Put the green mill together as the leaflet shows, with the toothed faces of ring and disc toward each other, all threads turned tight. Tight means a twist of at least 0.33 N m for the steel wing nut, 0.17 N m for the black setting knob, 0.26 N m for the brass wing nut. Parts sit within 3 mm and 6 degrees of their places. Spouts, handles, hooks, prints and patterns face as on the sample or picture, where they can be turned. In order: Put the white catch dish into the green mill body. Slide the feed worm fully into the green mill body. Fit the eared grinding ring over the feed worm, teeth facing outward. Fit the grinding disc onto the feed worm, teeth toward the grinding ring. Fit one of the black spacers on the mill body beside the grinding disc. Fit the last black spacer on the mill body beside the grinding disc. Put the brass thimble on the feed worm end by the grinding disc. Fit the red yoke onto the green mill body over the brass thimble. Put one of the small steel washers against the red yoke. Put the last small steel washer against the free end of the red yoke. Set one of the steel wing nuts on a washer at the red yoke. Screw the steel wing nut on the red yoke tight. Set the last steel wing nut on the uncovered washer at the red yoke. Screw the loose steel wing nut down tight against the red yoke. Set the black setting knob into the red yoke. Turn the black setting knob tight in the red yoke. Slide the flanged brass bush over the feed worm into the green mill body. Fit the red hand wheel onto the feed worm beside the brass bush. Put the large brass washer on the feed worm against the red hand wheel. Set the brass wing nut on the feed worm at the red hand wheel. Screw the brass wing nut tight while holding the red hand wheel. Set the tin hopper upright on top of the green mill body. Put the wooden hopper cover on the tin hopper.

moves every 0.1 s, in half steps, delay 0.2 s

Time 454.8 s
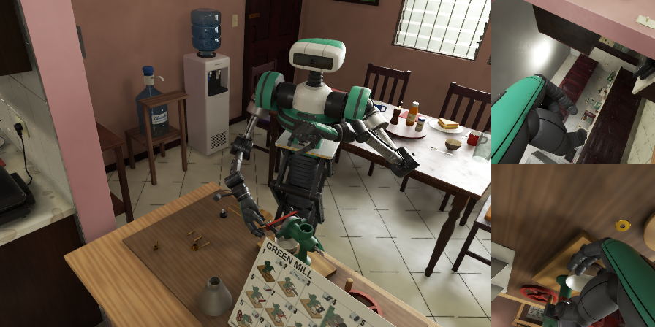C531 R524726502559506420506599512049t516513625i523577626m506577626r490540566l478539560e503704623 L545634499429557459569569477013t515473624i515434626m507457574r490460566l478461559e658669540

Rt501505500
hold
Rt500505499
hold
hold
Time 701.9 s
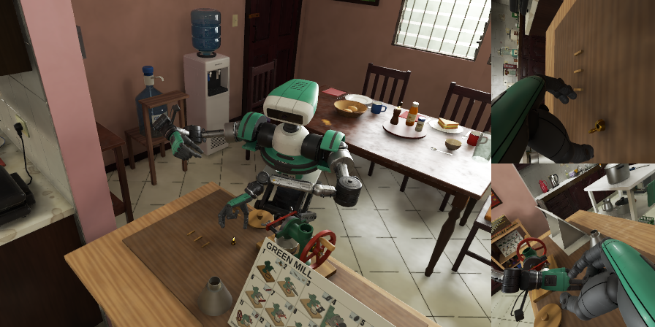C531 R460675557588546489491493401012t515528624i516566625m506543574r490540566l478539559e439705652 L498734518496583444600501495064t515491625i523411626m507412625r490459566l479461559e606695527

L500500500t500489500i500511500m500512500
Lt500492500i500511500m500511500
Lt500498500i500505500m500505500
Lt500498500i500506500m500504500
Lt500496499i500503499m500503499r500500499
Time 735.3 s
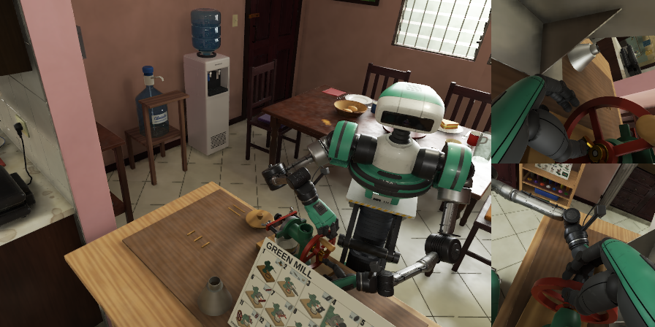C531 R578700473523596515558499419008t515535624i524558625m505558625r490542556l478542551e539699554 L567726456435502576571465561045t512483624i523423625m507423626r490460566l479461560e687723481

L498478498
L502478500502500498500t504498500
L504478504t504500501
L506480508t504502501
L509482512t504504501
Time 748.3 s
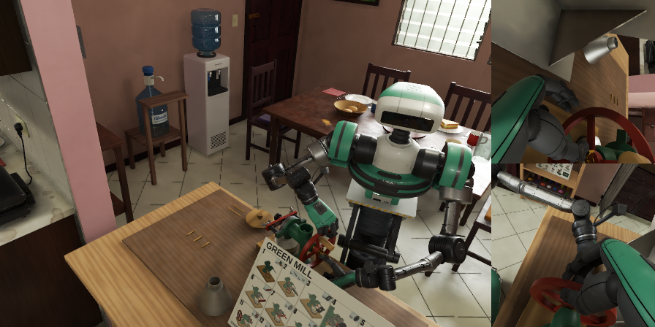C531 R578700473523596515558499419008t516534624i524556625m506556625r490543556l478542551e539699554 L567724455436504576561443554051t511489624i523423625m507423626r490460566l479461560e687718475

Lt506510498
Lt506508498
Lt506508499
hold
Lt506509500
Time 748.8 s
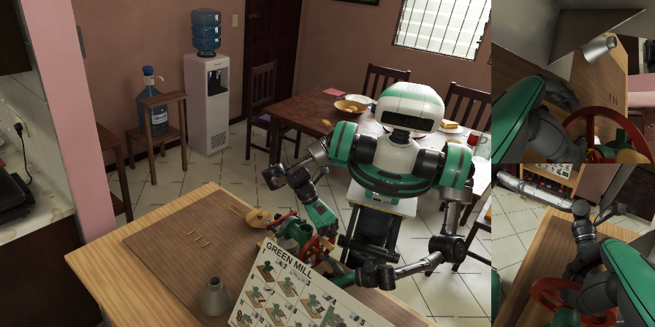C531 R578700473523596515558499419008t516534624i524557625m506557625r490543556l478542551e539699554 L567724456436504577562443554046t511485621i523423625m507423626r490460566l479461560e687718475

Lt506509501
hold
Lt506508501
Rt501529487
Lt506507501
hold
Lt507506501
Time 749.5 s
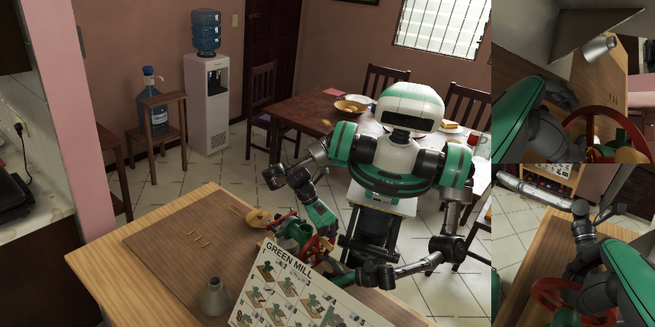C531 R578700473523596515558499419008t516534624i524557625m506557625r490543556l478542551e539699554 L567724456436504577562443554045t512484621i523423625m507423626r490460566l479461560e687718475

Lt507505501
Lt507505501
Lt507504501
Lt506504502
hold
Lt506504502
hold
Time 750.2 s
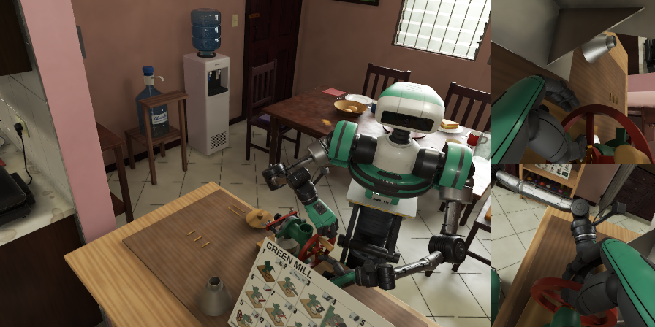C531 R578700473523596515558499419008t516534624i524557625m506557625r490543556l478542551e539699554 L567724456436504577562443554044t513482622i523423625m507423626r490460566l479461560e687718475

L500500500
L506504492t505504502m500501500
L520502489498496496500t502497502i500505501m500507500e522496491
L536498492496492494500t500490501i500511500m500512499
L546492506492486490500t498499500i500502500m500501499
L547488522487482489500t500487498i500506499m499506498r500500499l500500499
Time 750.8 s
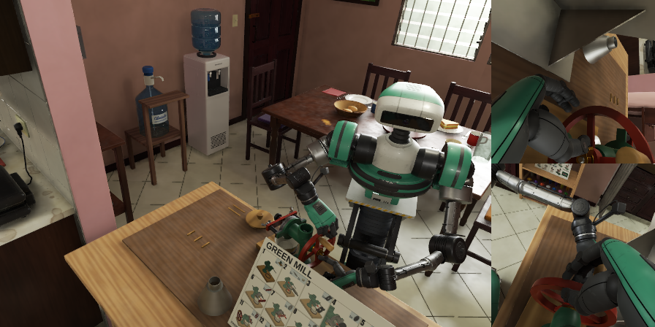C531 R578700473523596515558499419008t515534624i524557625m506557625r490543556l478542551e539699554 L569724455435505576560443556039t517480624i523426626m507427626r490460566l479461560e691718474

L539486528488484491500t502472491i499513496m499513495r500500497l500500497
L531490523492488494500t500497500i500505500m500504500r500500501l500499500
L519494513488494505500t499500500i500501500m500500501r500500501l500500501
L508498506479502517500t501491497i499506499m500505499r499500499l500500499
L500498502469508525500t500501500i500500501m500500501r499500500l500500501
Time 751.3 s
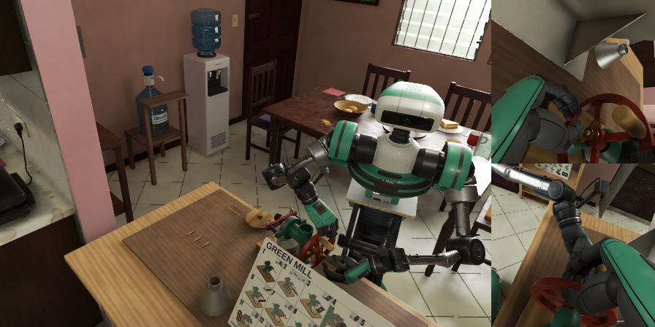C531 R578700473523596515558499419008t515534624i524557625m506557625r490543556l478542551e539699554 L579721459426516565548445568010t516463622i523437624m506438623r491460565l479461558e705720475

L500500498467508530500t501492498i500505499m500505499r500500498l500500499
L500500498475504523500t498514504i501494501m500494502r500500502l500500501
hold
Lt499511503
Li500498501
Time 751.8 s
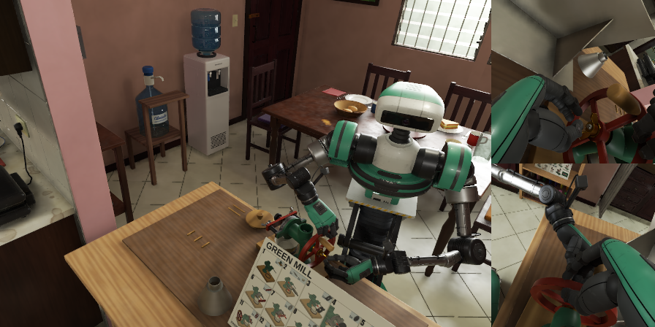C531 R578700473523596515558499419008t515534624i524557625m506557625r490543556l478542551e539699554 L579721460426517565559472576011t516464622i523438624m506438624r490460565l478461559e707723478

hold
L498498504
L491498512500502500500
L487498521
L485500521
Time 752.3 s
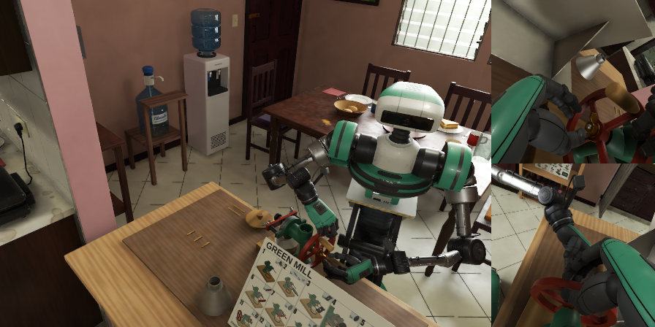C531 R578700473523596515558499419008t515534624i524557625m506557625r490543556l478542551e539699554 L578721461426517565560473575022t515472624i524434625m506435625r490460566l478461559e707723478

L489500517
hold
hold
hold
L500500498494500504500e504498496
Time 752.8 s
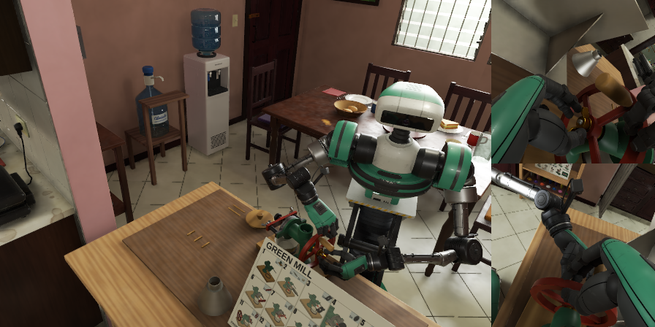C531 R578700473523596515558499419008t515534624i524557625m506557625r490543556l478542551e539699554 L576721464426517565560472575022t515472624i524434625m506435625r490460566l478461559e705723479

L500500498488502511500
L500500500483504517500
L500500500479506521500
L500500500475506523500
L500500498473506523500
L500502498473506525500
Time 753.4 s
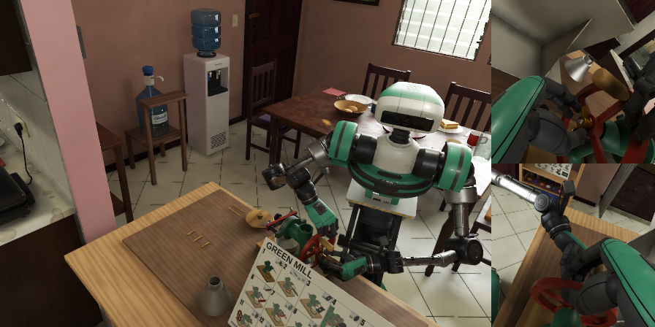C531 R578700473523596515558499419008t515534624i524557625m506557625r490543556l478542551e539699554 L576721464426517565565491575022t515472624i524434625m506435625r490460566l478461559e706725481

L500500498473506525500
L500500498471506525500t499499500
L500500498471506525500i500501500
L500498498473506525500t496498500
L500498498473506525500t494497499
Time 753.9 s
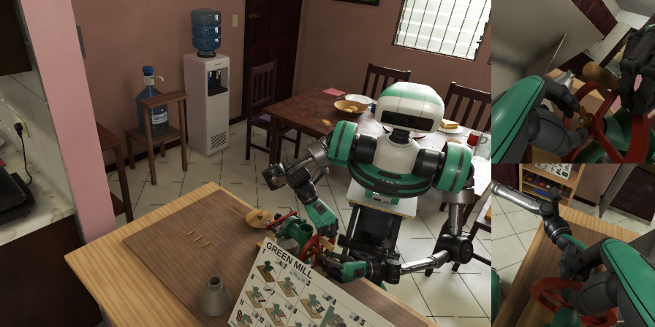C531 R578700473523596515558499419008t515534624i524557625m506557625r490543556l478542551e539699554 L576721463426517565567526569025t519474625i523433626m506435625r490460566l478461559e700730489

L500500500477504519500t493496499i501504499
L500498500483502515500t491495499
L500498502490502508500t489495498i502506498
Lt487494498i502507498
Lt486494497i502508498
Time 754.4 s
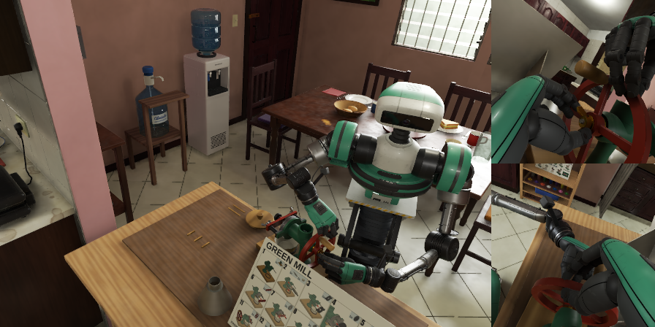C531 R578700474523596515558499419008t516534624i524557625m506557625r490543556l478542551e539699554 L576721463426517565564545562026t522474625i523431626m506435625r490460566l478461559e694732494

Lt491493498i501505499m500501500
Lt494486497i500508498m500504499r500499498l501500498
L500496502502500498500t495478494i500512497m500508497r500500497e510496490
L500496502510498492500t496473491i500515496m500510496r500500497l501500497e521492481
L500496502515496485500t496477492i500515496m500506497r500500497
L500496502521496481500t495483494i500513497m500501500r500500497l501500498
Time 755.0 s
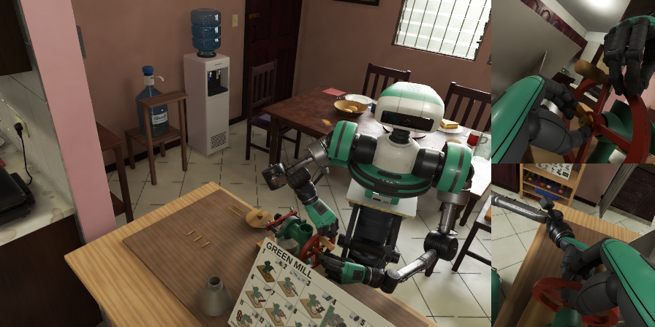C531 R578700474523596515558499419008t516534624i524557625m506557625r490543556l478542551e539699554 L576722463426517565565543563020t522470624i522430626m506441623r490460564l479461557e697731491

L500498502525494477500t496489497i500510498m500496502r500500497l500500498
L500496500527494477500t496492498i501507499m500495503r500500497l500500498
L500498500525494477500t497495499i501505499m500495502l500500498e532468452
L502500500523494479500t498497499i500503499r500499498l500499498
L506500494517496485500t500498500m500497501l500499499
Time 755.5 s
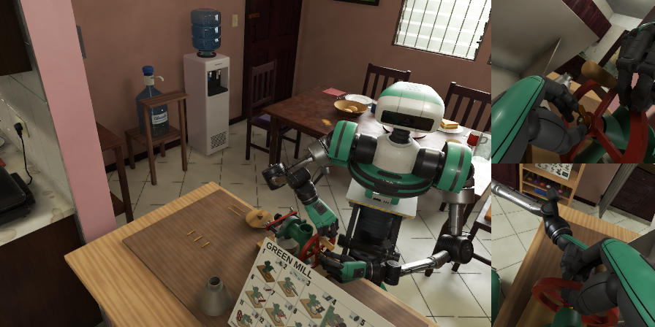C531 R578700474523596515558499419008t516534624i524557625m506557625r490543556l478542551e539699554 L576721464426517566568512573016t517468624i524434625m506440624r490460559l479461554e705726482

L509500486510498492500t501499500i500501500r500498500l500499501
L515500477504498496500t501500500m500498501r500499502
L519502475r500500503l500500503
L513502485t498504500m500498500l501502504
Lm500498500r500502504
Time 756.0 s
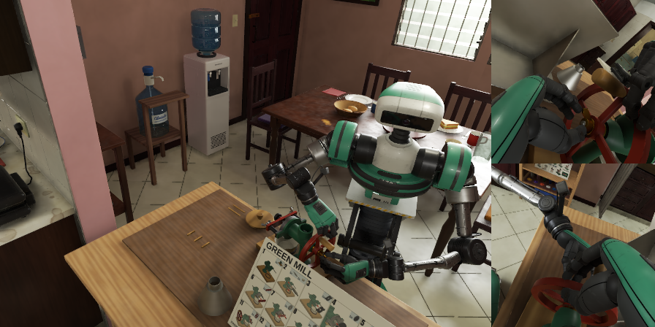C531 R578700473523596515558499419008t515534624i524557625m506557625r490543556l478542551e539699554 L579721460426517565566501575017t517468624i524435625m506436625r490459560l478460554e709722478

Ll501501503
Lr500501503l500500502
R502500500500500502500
R504502504496500506500 Lr500499502
R506502508492500510500 Ll500500501
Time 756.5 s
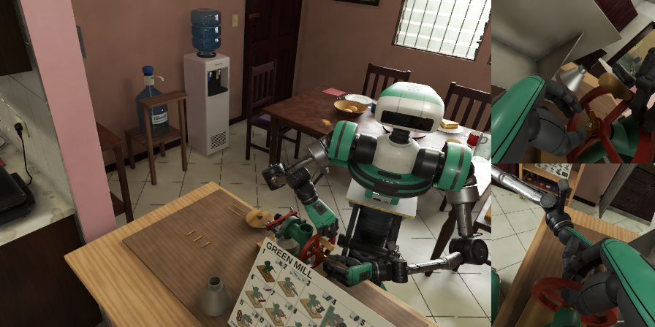C531 R578700473523596515558499419008t515534624i524557625m506557625r490543556l478542551e539699554 L579721459426517565566501575022t515472624i524435625m506435625r490460565l479461559e709722478

R509506516489500517500t501528488i497485494
R511508518485500521500
R511506518485500519500 L500498500
R507504514489500515500
R504504508
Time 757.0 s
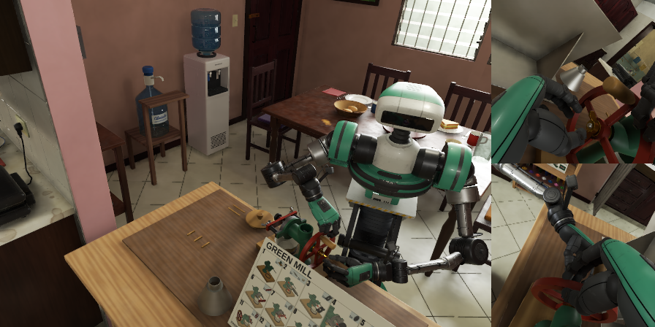C531 R580701476509600504558498418008t514535624i524557625m506558625r490543556l478542551e537699560 L580721459426517565566501575022t515472624i524435625m506435625r490460566l479461560e709722478

hold
hold
hold
R500502504498498504500
R502504504496498506500
R502504504496500506500
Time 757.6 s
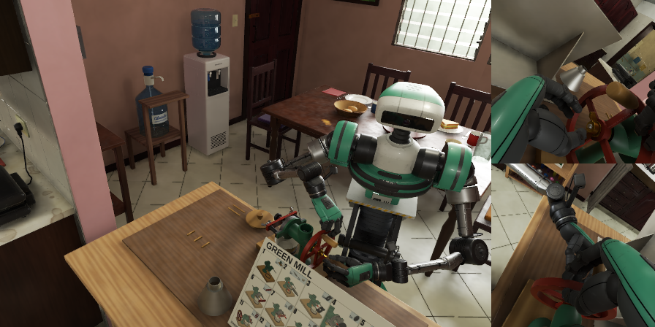C531 R580702477505600501558498419008t514535624i524557625m506558625r490543556l478542551e537699562 L580721459426517565566501575022t515472624i524435625m506435625r490460566l479461560e709722478

R502504504498500506500
R502504504
Rt504528488
R498502502500500500500
hold
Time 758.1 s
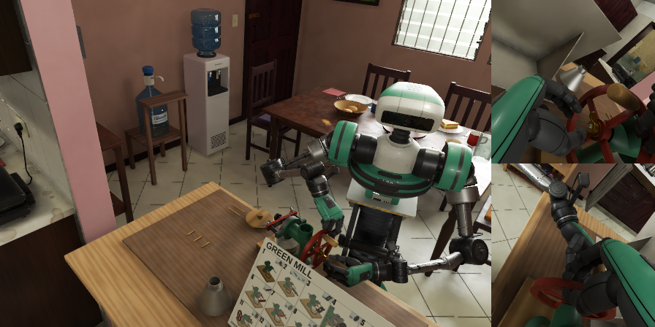C531 R581702477501600499558498419008t514535624i524557625m506558625r490543556l478542551e537698562 L580721459426517565566501575022t515472624i524435625m506435625r490460566l479461560e709722478

Rt502521492i497488496m500490496
Rt501507498i499496499m500497499
Rt500499500i500501500m499500500
Rt500499500m499501500
Rt500498500i500502500m500502500
Rt500498500i500502500m500502500
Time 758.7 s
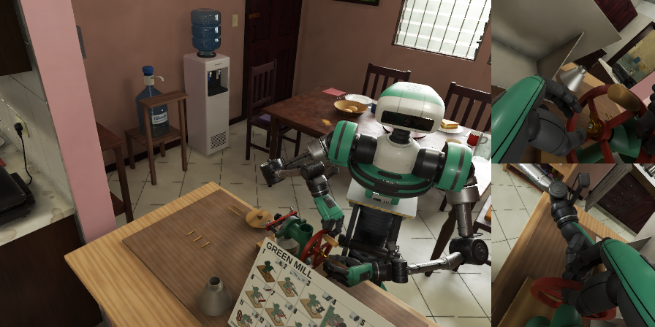C531 R581702477501600498558498419011t515533624i524559626m506560626r490543556l478542551e537698563 L580721459426517565566501575022t515472624i524435625m506435625r490460566l479461560e709722478

Rt500495500i500506500m500505500r500499501l500499501
Rt500490500i500512499m500511499r500499502l501498504
Rm500510499r500500505l500499503
Ri499506500m500506500r500499504l501498505
Rm500501500r500499507l500500503
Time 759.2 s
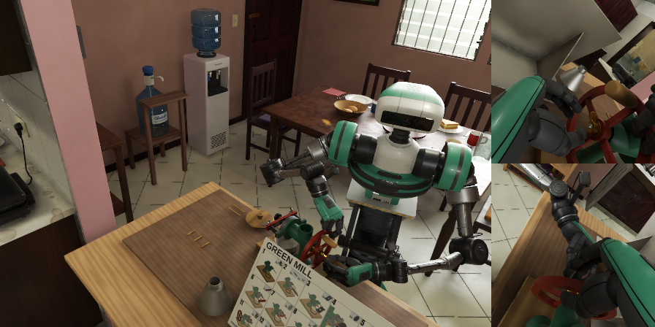C531 R580703478501600499558499419028t515526624i524568625m506569625r490542557l478541553e537698563 L579721459426517565566501575022t515472624i524435625m506435625r490460566l479461560e709722478

hold
Rr500499504l500500502
Rr500500502
Rr500500501
Rl501500501
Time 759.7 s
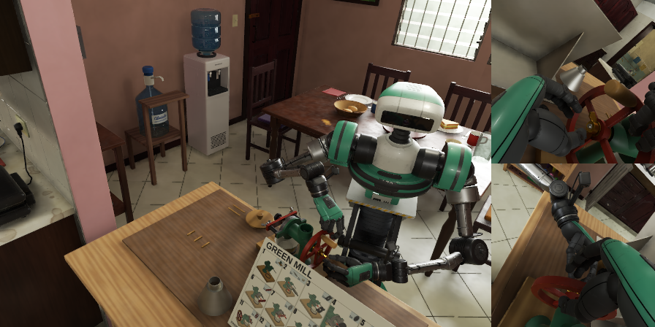C531 R580703478501600499558498419035t515522624i523572626m506572625r490540566l478540558e537698563 L579721459426517565566501575022t515472624i524435625m506435625r490460566l479461560e709722478

hold
R500496500 L502500498
R500480500l500499501 L508500490
R500460500500502500500 L517500479
R496444498500506500500 L524498467
R488438497500512500500t500497500i500503500m500503500 L530498461
R478440493500522500500t500491500i500508500m500509500 L526500465
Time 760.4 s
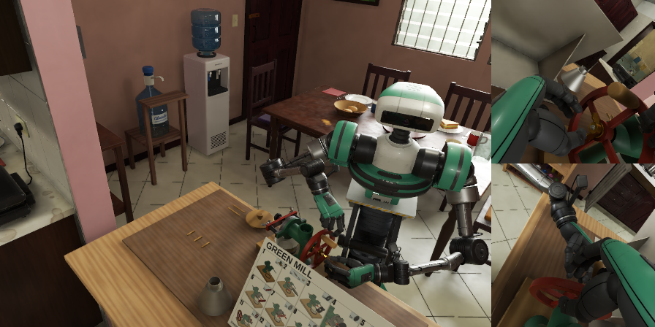C531 R580697478501600499558498418035t515522624i523572626m506572625r490540566l478539560e536696559 L582721457426517565566501575022t515472624i524435625m506435625r490460566l479461560e710722478

R467448490500530500500t500488500i500512500m500512500 L521500471
R459454486500536500500i500509500 L511498483
R453460484500538500500
R445466483500540500500
R435474479500540502500
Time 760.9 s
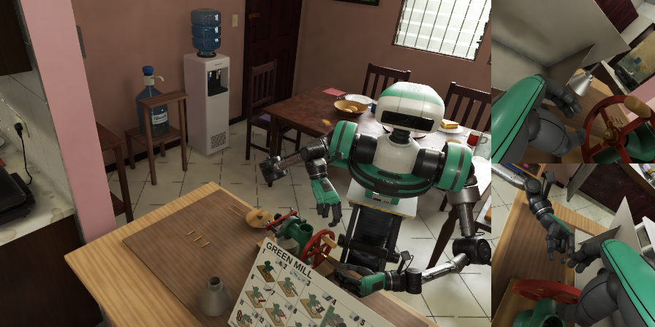C531 R573683475501600498537498407058t514511624i523583626m506583625r490540566l478539560e535690555 L587721449426517565566501575022t515472624i524435625m506435625r490460566l479461560e712722478

R419486474500538502500
R408494468500538500500
R402498467500538500500
R402500467500538502500
R400500467500538502500
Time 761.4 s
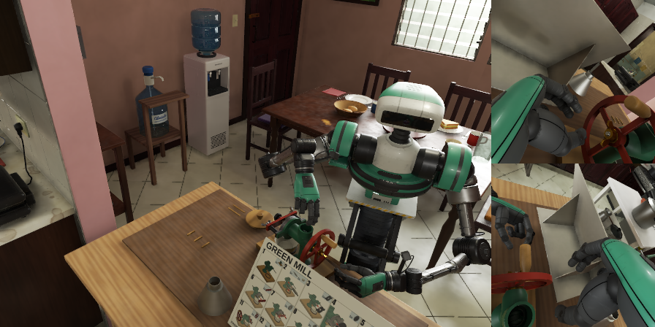C531 R550679467501600499499499400059t514510624i523584626m506584625r490540566l478539560e533685555 L587721449426517565566501575022t515472624i524435625m506435625r490460566l479461560e712722478

R400500467500540502500
R402500467500540502500
R402500465500538502500
R402502465500538502500
R402504465498538502500
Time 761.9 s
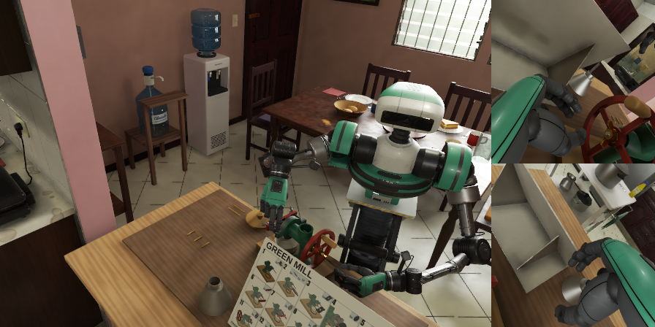C531 R524679458501600500465500406059t515510624i523584626m506584625r490540566l478539560e534682549 L587721449426517565566501575022t515472624i524435625m506435625r490460566l479461560e712722478

R406512468498538502500
R413526470500540502500
R421546472500540502500
R431564475500538502500
R443582481500536502500
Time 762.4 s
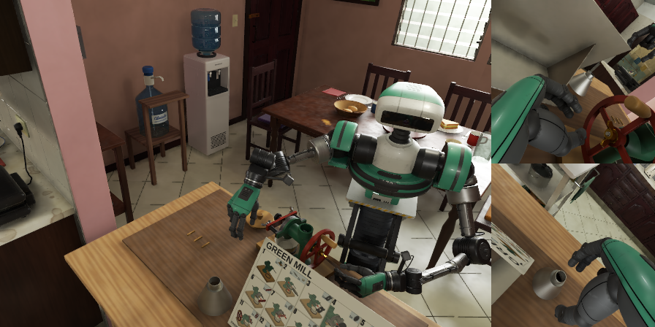C531 R503682451501600500438501422059t515510624i523584626m506584625r490540566l478539560e537678540 L587721449426517565566501575022t515472624i524435625m506435625r490460566l479461560e712722478

R455596484500534502500
R463604486500534502500
R471602487500530502500e512524489
R478584491500524502500
R484558495498516502500
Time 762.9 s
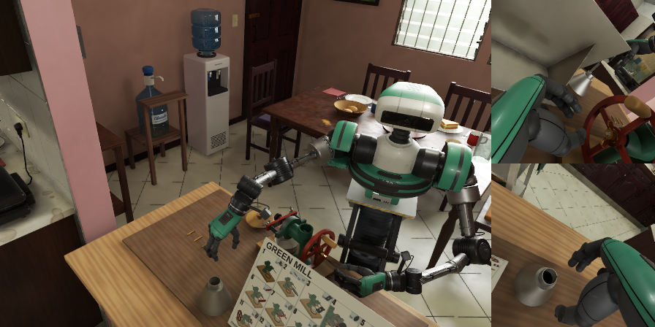C531 R490705446501600500416501445059t515510624i523584626m506584625r490540566l478539560e540683536 L587721449426517565566501575022t515472624i524435625m506435625r490460566l479461560e712722478

R492530496498510502500
hold
hold
hold
R496510492
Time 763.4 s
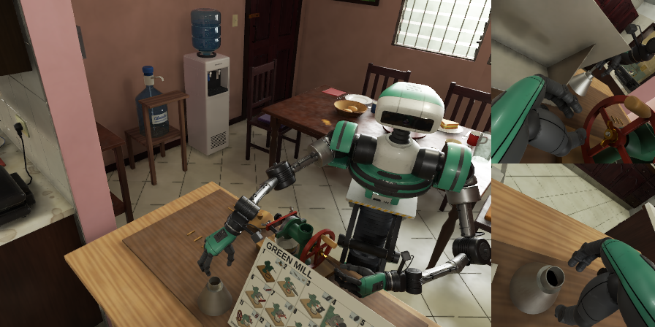C531 R487716445500600500411500454059t515510624i523584626m506584625r490540566l478539560e541685535 L587721449426517565566501575022t515472624i524435625m506435625r490460566l479461560e712722478

R491524482502498500500
R489540476
R489548478
R491546486
R496534494
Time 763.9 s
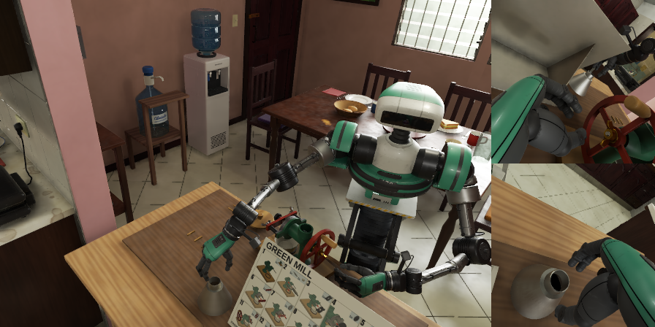C531 R485723441500600501412501453059t515510624i523584626m506584625r490540566l478539560e545684529 L587721449426517565566501575022t515472624i524435625m506435625r490460566l479461560e712722478

R500518500
R500506500
hold
R500498500
Rt500504500i500498500m500497500
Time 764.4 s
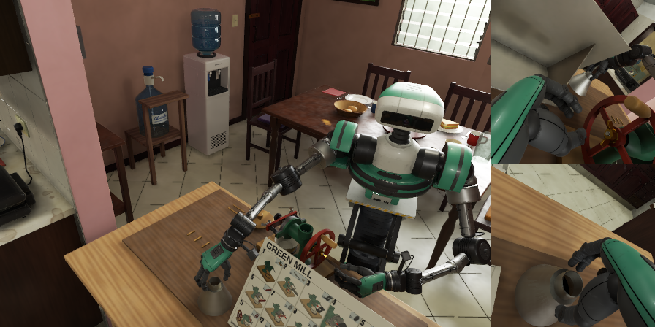C531 R484728440500600501411500453059t515510624i523584626m506584625r490540566l478539560e546685527 L587721449426517565566501575022t515472624i524435625m506435625r490460566l479461560e712722478

Rt500507500i500496500m500495500
Ri500495500m500495500
Rt500505500i500495500m500495500
Rt500504500i500495500m500495500
Ri500495500m500495500
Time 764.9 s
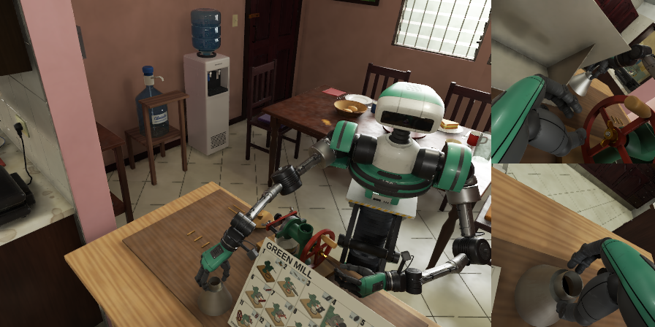C531 R484728440500600501411500453047t515516624i523579626m506579625r490540566l478539560e546685527 L587721449426517565566501575022t515472624i524435625m506435625r490460566l479461560e712722478

Rt500503500i500495500m500495500
Rt500503500i500494500m500495500
Rt500504500i500494500m500495500
Rt500504500i500499500m500499500
Rt501505499i500496499m500497499
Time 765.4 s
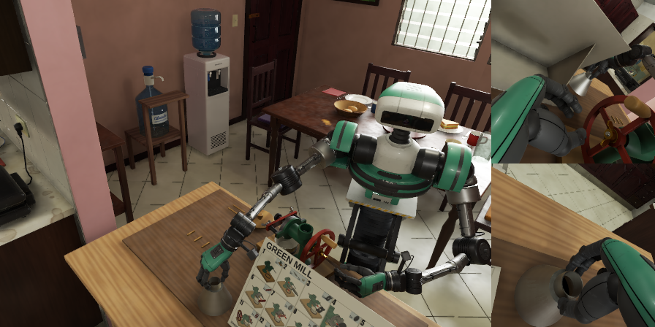C531 R484728440500600501411500453036t515521624i524572626m506572626r490540566l478539560e546685527 L587721449426517565566501575022t515472624i524435625m506435625r490460566l479461560e712722478

Rt502517496i499491497m500492497r500500497l501501498
Rt503528492i498485496m499486495
Rt503530491i498484496m499485495r500500497l501501497
Ri498483496m499485495r500500497
Rt503530490m500485495l500500498
Rr500500497l500500498
Rl500500498
Rr500501497l500501498
R500498500
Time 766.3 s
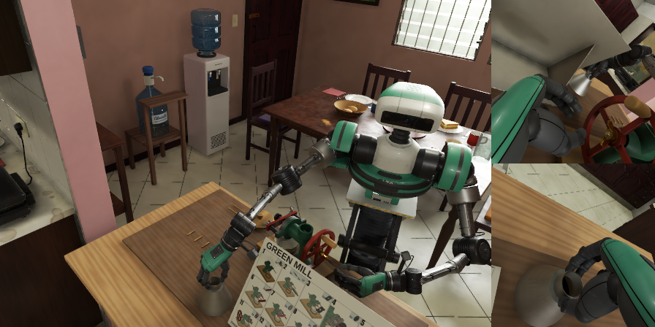C531 R484728440500600501411500453033t515523624i524570626m506570625r490541559l478540554e546685527 L587721449426517565566501575022t515472624i524435625m506435625r490460566l479461560e712722478

R500490500r500501497l500501498
R500482500
R500476500
R502474502r500501499l500501498
R502468502
R500464500
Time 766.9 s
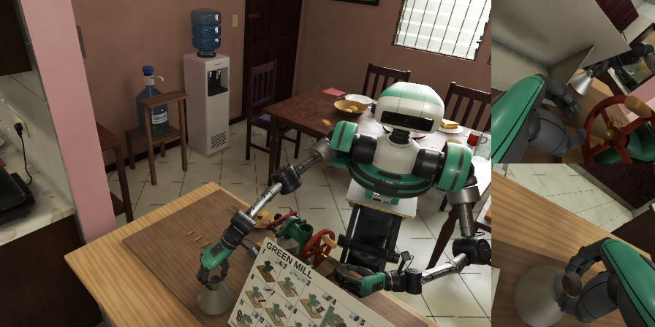C531 R484725440500600500412500453033t515523624i524570626m506570625r490541557l478541552e546684528 L587721449426517565566501575022t515472624i524435625m506435625r490460566l479461560e712722478

R500458500
R502460500
R500472500
hold
hold
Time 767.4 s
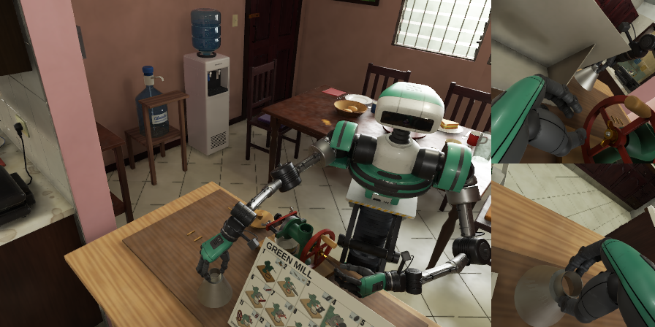C531 R484716440500600501411500453033t515523624i524570626m506570625r490542556l478542550e545680527 L587721449426517565566501575022t515472624i524435625m506435625r490460566l479461560e712722478

hold
R508478510500500496500 L504482500504496502500t500503500i500496500m500497500
R517456517498498494500 L510460498510492504500
R523428527498498490500 L516436497516488505500i500497500e533476482
R530414533499498486500 L518420497520484505500e541466476
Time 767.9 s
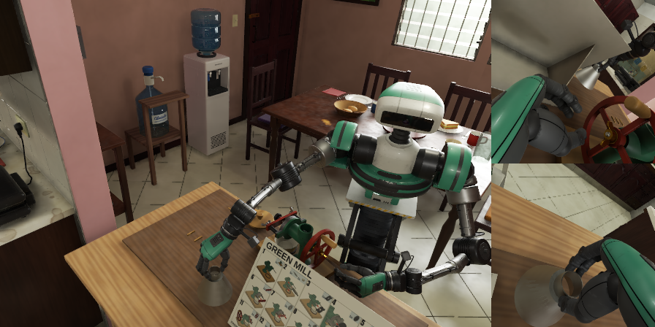C531 R485711442502600500412502453033t515523624i524570626m506570625r490542556l478542550e544680529 L587717449424514564564499577026t515474624i524432625m506432625r490460566l479461560e713721477

R534402534499498486500 L522410495522480507500e545458472
R536402534499498486500 L522406495524480507500e541458474
R534400536497498484500 L522406493526480507500e531468483
R534398536497498484500 L520404495526480507500e512492497
R534400538499498484500 L518406495524480507500
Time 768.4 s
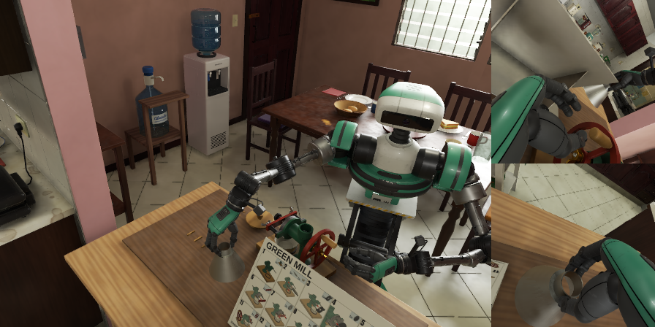C531 R493691449512599499413510452033t515523624i524570626m506570625r490542556l478542550e539675534 L592697447415500553553488584028t515475624i524432625m506432625r490460566l479461560e723712471

R536400536499498484500 L518412495524480507500
R538400536499498482500 L516428495520484507500
R542404536499496480500e502450498 L512448495514488505500
R552414538497496476500e498456504 L506472498508494504500
R564428537497496472500e491460522
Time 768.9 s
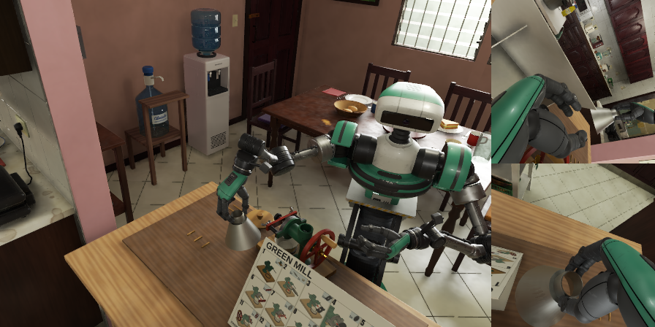C531 R502666459526596497416522450033t515523624i524570626m506570625r490542556l478542550e539665534 L596675445408486537540474588028t515475624i524432625m506432625r490460566l479461560e720716473

R576452534497496468500e480466547
R584474534496496464500e476482553
R585490530496496460500e480502551
R587498526496494460500e482510547
R587502524496494460500e482510551
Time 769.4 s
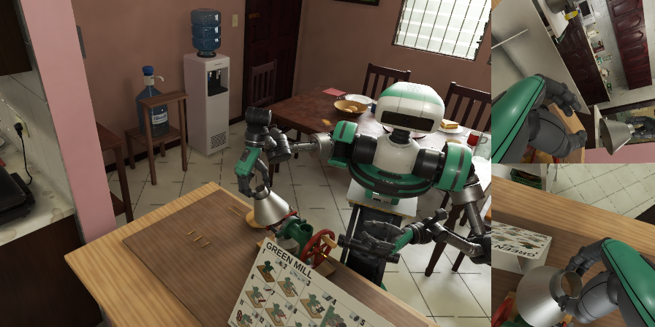C531 R522652468551586496426541446033t515523624i524570626m506570625r490542556l478542550e534659544 L596672445408484535539472588028t515475624i524432625m506432625r490460566l479461560e719716474

R587504524496494460500e483506557
R587502526496496460500e487512555
R587504526496496460500e488518551
R585504522496496460500e492526540
R579510514496496460500t502530490i498483495r499501500e494530536
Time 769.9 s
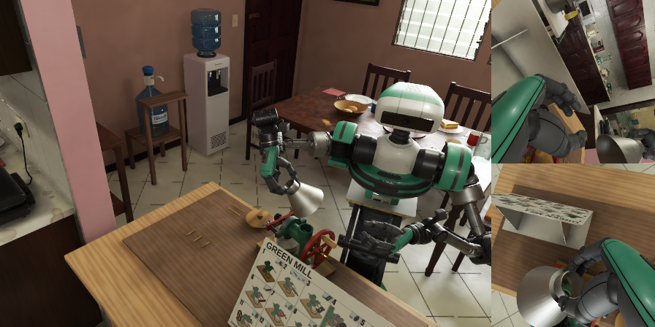C531 R545652475576565496446560441033t515523624i524570626m506570625r490542556l478542550e530662558 L596672445408484535539472588028t515475624i524432625m506432625r490460566l479461560e719716474

R566512501494494460500e497532526
R552522490496496460500e499532520
R535530476496496460500
R520536463496496460500
R504542450494496462500
